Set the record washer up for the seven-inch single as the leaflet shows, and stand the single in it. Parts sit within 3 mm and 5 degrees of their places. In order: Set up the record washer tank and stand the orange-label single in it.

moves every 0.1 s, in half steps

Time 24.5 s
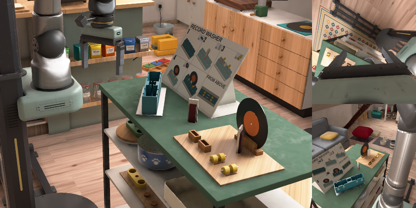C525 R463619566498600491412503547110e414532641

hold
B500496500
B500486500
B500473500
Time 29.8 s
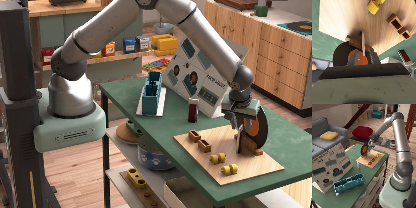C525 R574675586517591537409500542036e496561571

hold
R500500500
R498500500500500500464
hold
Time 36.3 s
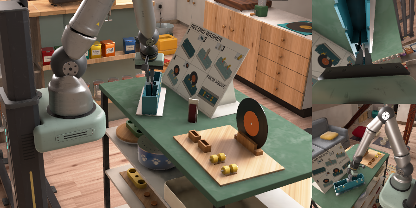C525 R498674685504591541400501507014e477543618

hold
hold
R498498498
hold
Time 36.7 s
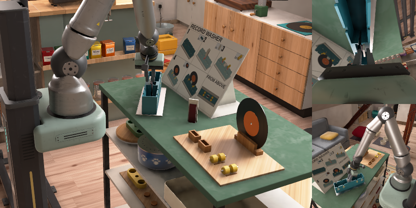C525 R498674685504591541400501507014e477543618

hold
hold
R500482500
R504464498
R516456484500504500500
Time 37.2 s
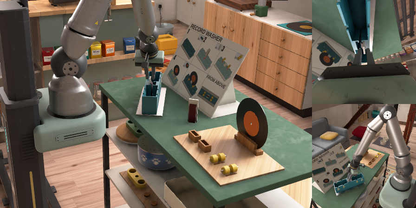C525 R498671685504591541400501507014e473541617

R533456466500506500540
R551466447500508500540
R565480433500510502532
R575490426500512502500
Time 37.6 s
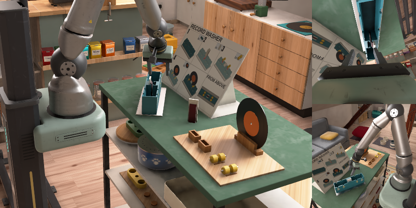C525 R509662674506591541401501513058e467537609

R576494422498514500500
R576496422498514500500
R578498422500514500500
R574502422500512500500
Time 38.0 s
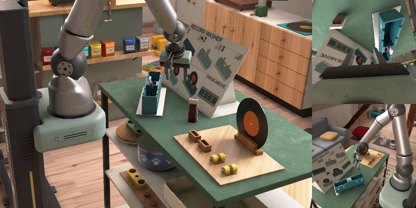C525 R526661657510591539403500523058e471538602

R569506429498512500500
R556514442498510500500
R544520457500508500500
R527522473
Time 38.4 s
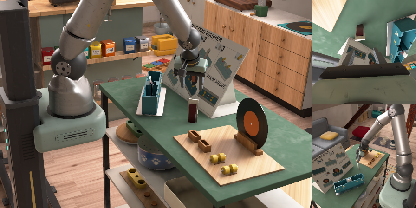C525 R538664644512592538405500531058e477542597

R513518489
R504510496
hold
hold
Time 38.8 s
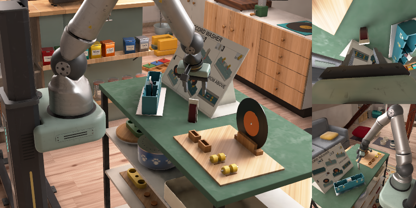C525 R540667642513592538405500531058e480543596

hold
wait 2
R498500502
hold
R500500502
